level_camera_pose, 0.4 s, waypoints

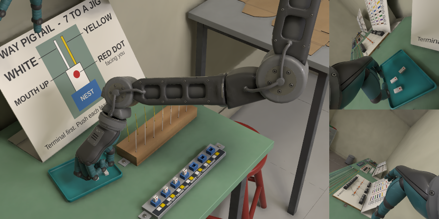R -309 536 898, -27 91 -31, -61 -41 -68, 96, tips 15 -12 123, 21 106 124, 4 106 125, -13 107 122. L -168 910 838, 12 99 -8, 78 -4 63, 7, tips 18 -31 107, 18 -63 108, 7 -43 74, -10 -41 66. Base. Camera 941, -1 64 77, 100 1 0
R423634475473591469439459432096t500500500i500500500m500500500r500500500 L458727459512599492578496563007t500500500i500500500m500500500r500500500 B500500500

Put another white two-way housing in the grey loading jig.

L454733465512599492578496563007
